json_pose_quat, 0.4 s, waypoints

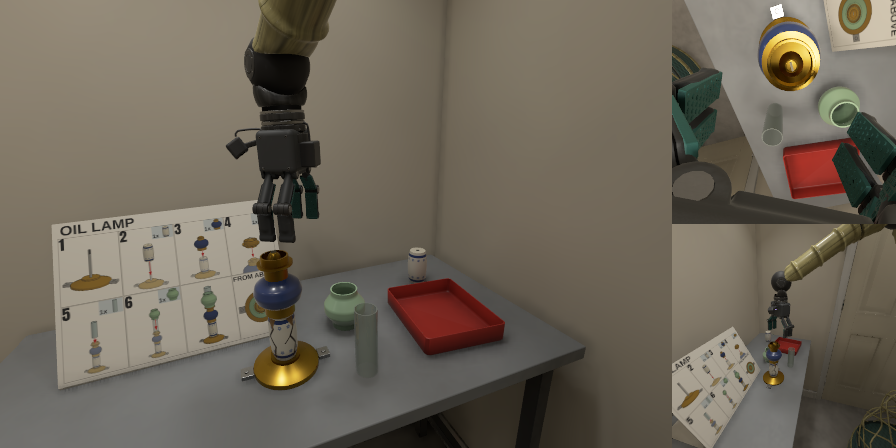R 820 -35 272, 1 0 -100, 80 -60 0, 104. Base. Camera 352 82 422, 88 -36 -30, -39 -92 -5
{"arm": {"position": [0.820, -0.035, 0.272], "rotation": [0.000, 0.895, 0.447, 0.003], "gripper": 0.104}, "base": [0.000, 0.000, 0.000]}

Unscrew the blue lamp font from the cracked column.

{"arm": {"position": [0.840, -0.003, 0.222], "rotation": [0.001, 0.895, 0.447, 0.005]}, "base": [0.000, 0.000, 0.001]}
